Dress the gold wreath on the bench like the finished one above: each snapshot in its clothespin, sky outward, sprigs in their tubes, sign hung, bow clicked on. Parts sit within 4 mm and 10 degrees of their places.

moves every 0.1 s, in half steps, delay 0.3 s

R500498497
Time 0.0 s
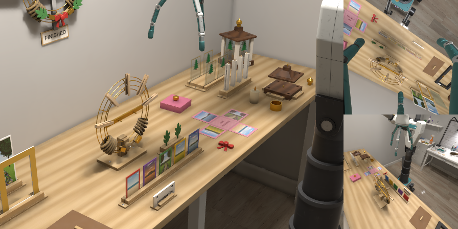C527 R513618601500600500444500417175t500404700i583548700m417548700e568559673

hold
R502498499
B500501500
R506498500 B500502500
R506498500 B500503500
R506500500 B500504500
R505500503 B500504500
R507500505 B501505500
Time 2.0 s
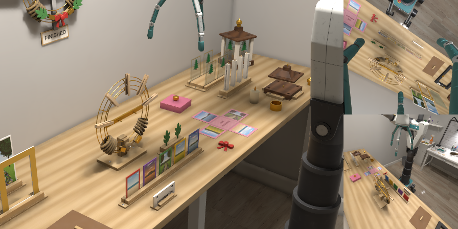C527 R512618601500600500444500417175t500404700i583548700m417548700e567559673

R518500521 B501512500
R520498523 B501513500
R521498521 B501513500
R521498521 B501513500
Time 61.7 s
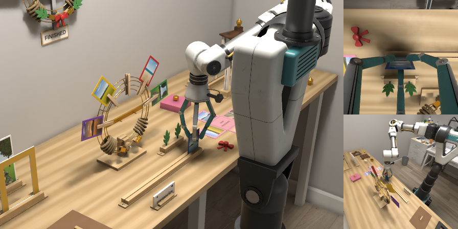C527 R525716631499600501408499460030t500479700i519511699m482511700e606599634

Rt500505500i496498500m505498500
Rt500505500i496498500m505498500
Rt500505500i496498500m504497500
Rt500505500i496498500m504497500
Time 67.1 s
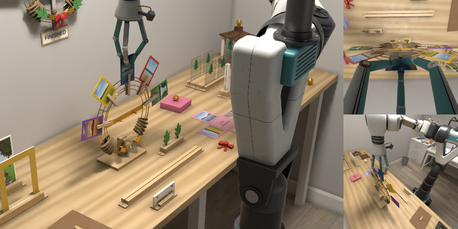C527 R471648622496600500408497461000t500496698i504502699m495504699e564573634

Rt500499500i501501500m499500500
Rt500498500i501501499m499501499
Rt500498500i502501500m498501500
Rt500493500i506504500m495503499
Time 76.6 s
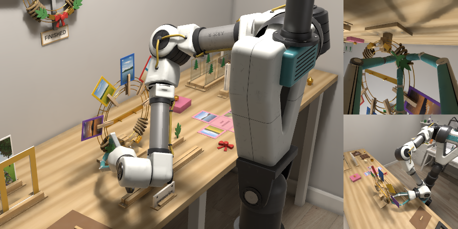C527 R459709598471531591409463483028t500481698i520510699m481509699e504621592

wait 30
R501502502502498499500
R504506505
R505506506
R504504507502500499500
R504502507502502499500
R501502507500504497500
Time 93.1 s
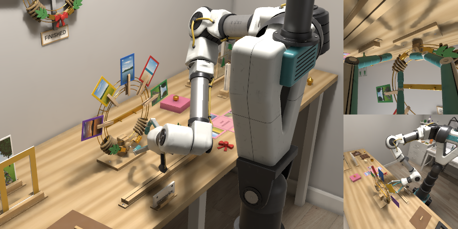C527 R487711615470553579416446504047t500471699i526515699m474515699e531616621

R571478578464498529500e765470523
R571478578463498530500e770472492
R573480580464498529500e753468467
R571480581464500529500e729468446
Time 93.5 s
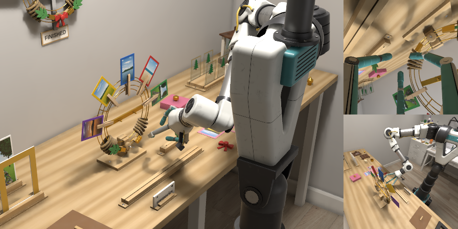C527 R498709628460563566426435518047t500471699i526515699m474515699e568610635

R569486578466500528500
R554504567470498524500
R535526555478498517500
R513540536485498510500
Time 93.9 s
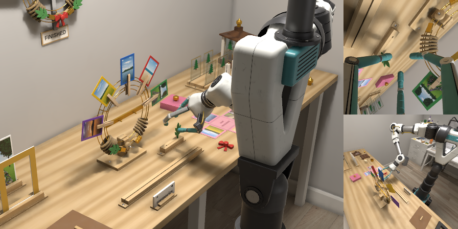C527 R509706641449569552437429532047t500471699i526515699m474515699e610606633

R500540518e496514498
R497526505
R499512498
hold
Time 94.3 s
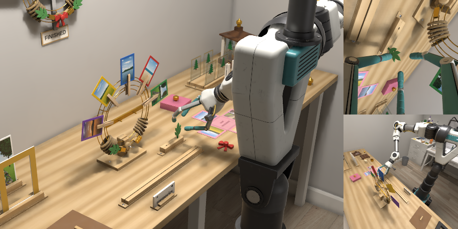C527 R514711650442570543444428541047t500471699i526515699m474515699e625602627

hold
hold
hold
R497506500
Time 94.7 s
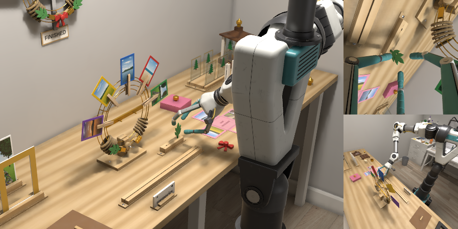C527 R514713650442570542444428542047t500471699i526515699m474515699e624604627

R497516503501500502500
R497526503
R498528501
R500528497
R500524497
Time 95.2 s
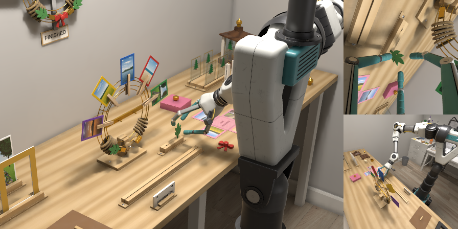C527 R513715651442569542444428541047t500471699i526515699m474515699e623605627

R500514497
R500506497
hold
Rt500502500i498499500m502499500
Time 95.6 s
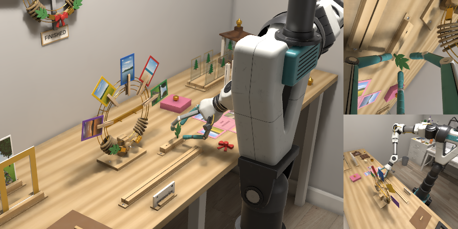C527 R513720651441569543445428541047t500471699i526515699m474515699e620607628

Rt500505500i496498500m504498500
Ri496498500
Rt500505500i496498500m504498500
Rt500504500i496498500m504498500
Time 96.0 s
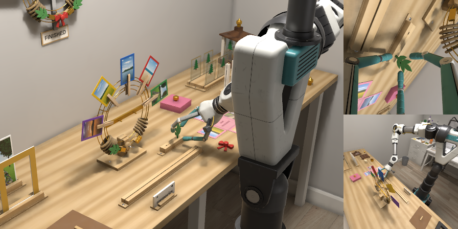C527 R513721651441569543445428541045t500472699i525514699m475514699e619608628

Rm504498500
Rt500503499i496498499m504498499
Ri495497499m504498499
Rt500503499i494497498m505497498
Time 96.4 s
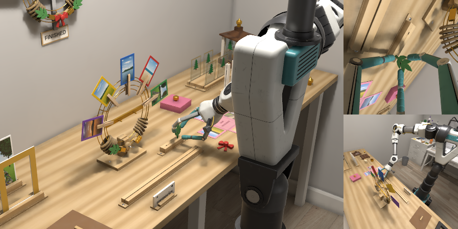C527 R513721651442569543445428541033t500478699i520512699m479512699e619608629

Rm505498499
Ri495498499
Rt500501500
hold
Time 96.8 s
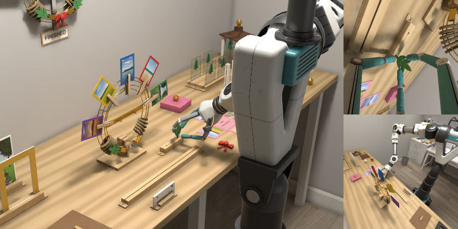C527 R513721651441569543445428541029t500481698i519510699m480510699e619608629

hold
Rt500497501i499501500m502501500
R500488497
R500470497t500497501i498501500m503501500
R500452497m503500500
R500440497i497500500m504500500
R500446497i496500500m504499500
R499464498
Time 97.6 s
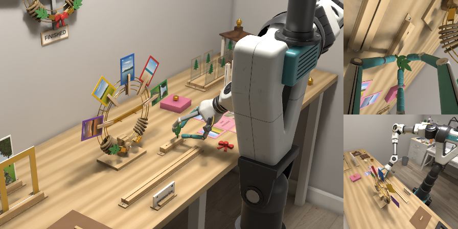C527 R513720651442569543444428541031t500480699i520511700m480511700e620607628

Ri495499499m504499499
Re510502494
R500496497m505499499
Ri495498499
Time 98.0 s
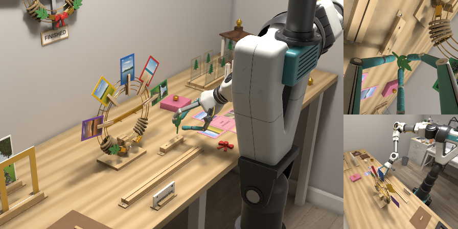C527 R513711651442569543445428541032t500479699i520512700m481511700e625604627

Ri494498498e508506493
Rm505499498
hold
Ri494499499m506499498e509508492
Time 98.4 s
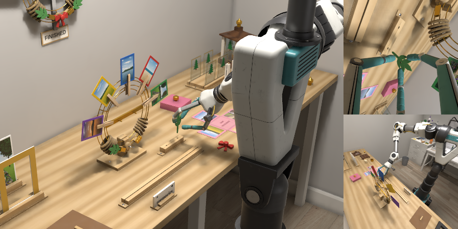C527 R513711651442569542444428541031t500479699i520511700m481511700e626604626

hold
hold
Ri493499498m507498498e510508494
hold
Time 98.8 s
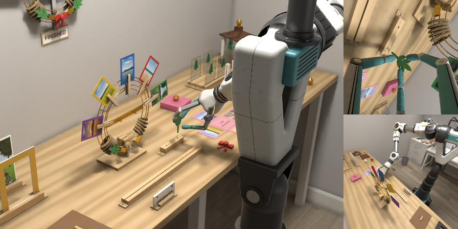C527 R513711651441569543445428541031t500479699i519510700m480511700e626605626

hold
Re508510493
Rm508499498
Re511514491
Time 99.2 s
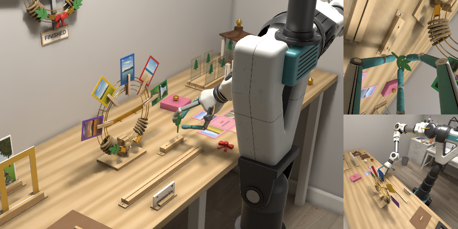C527 R513711651442569542444428541030t500479699i519510700m481510699e628607625

Ri493500498
Ri492500498e511512491
Rm509499498
Re515512490
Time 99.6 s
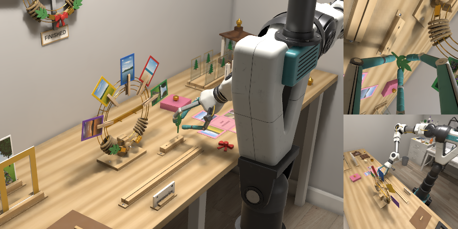C527 R513711651442569542444428541030t500479699i519510700m481510699e629608624

Re514516488
Re518522484
Rt500501500i495500499m506500499e520522483
R496492495494500505500t500502500i495498499m505499499
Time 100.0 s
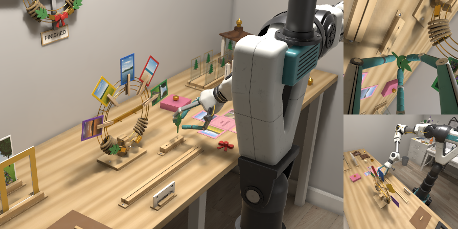C527 R513711651441569542444428541030t500479699i519511699m481510699e630610622

R493486492488500511500t500504499i494497498m506497498
R486484491479502518500
R484490488471502525500
R481494485467502529500m506499499
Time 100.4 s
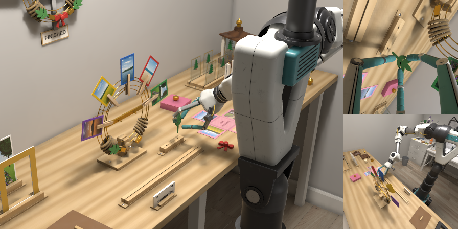C527 R513711651441569542445428542030t500480699i519511700m481510699e633614620

R483498483463502530500
R483500483463500530500
R481500485461502531500
R481498485462502533500
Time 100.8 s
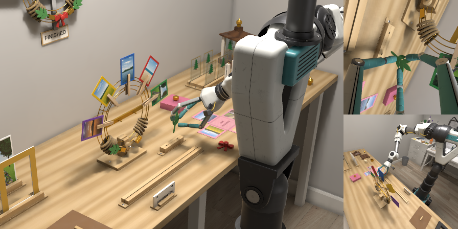C527 R510709649433567533455428553027t500483698i519509699m481508699e634611620

R480498483462502533500
R480498483464502532500
R480500483464502532500
R480500483464502532500
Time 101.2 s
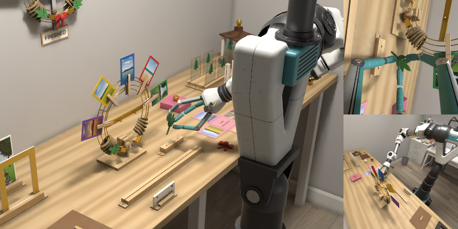C527 R506709645422559519467435569027t500483698i519509699m480509699e640622612

R479500482464502532500
R477500483465500530500
R476502484468500528500
R468504491476500521500
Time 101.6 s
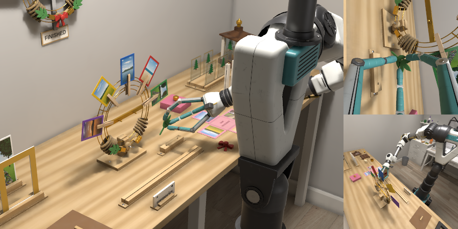C527 R502708642412547508479447582027t500483698i519509699m480509699e641637603

R458506497482502516500
R453506501
R456508504
R470504502
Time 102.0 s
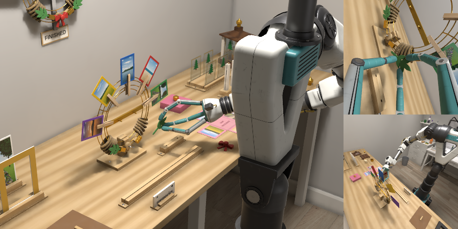C527 R498708639406533501487461591027t500483698i519509699m480509699e638647597

R484502500
hold
R499498498500500500500
hold
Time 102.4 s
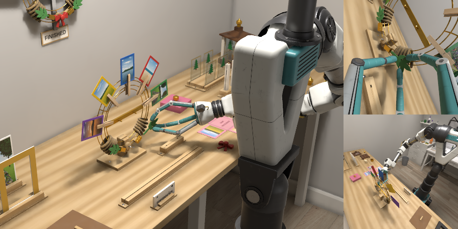C527 R490709640404529500489464593027t500483698i519509699m480509699e632652598

R500496497
hold
R500498497
R499502496503504500500
R498504494504506499500
R496504493
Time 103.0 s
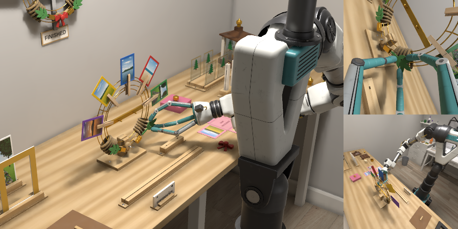C527 R490710640404530500489464593027t500483698i519509699m480509699e631653598

R495502491502500499500
R493502492499496498500
R493502495499494498500
hold
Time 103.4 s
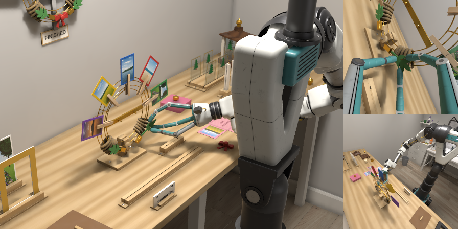C527 R489711640405530503491463592027t500483698i519509699m480509699e632654597

hold
hold
hold
R496498495500498497500
